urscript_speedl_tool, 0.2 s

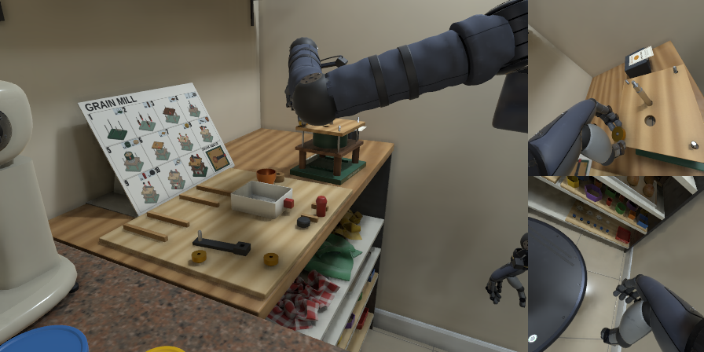R 780 820 1003, 24 93 -28, -60 37 70, 60, tips 15 9 125, 21 84 126, 4 85 125, -12 85 122, -28 87 109. L 115 240 1106, -1 100 -1, -2 -1 -100, 23, tips 14 -29 123, 23 -67 125, 6 -67 125, -10 -42 56, -22 -42 51. Camera 1308, 0 35 94, 100 1 0

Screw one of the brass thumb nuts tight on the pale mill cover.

speedl(in_tool([0.000, 0.000, 0.000, 0.00, 0.00, 0.00]), a=5) # right
rq_move(95) # right
set_thumb([0.000, 0.000, 0.000]) # right
set_index([0.000, 0.000, 0.000]) # right
set_middle([0.000, 0.000, 0.000]) # right
set_ring([0.000, 0.000, 0.000]) # right
set_little([0.000, 0.000, 0.000]) # right
speedl(in_tool([-0.004, 0.002, 0.000, -0.04, 0.02, -2.04]), a=5) # left
rq_move(200) # left
set_thumb([0.003, -0.017, 0.001]) # left
set_index([0.005, 0.008, 0.001]) # left
set_middle([0.000, -0.003, 0.003]) # left
set_ring([0.001, 0.007, 0.042]) # left
set_little([0.003, 0.015, 0.041]) # left
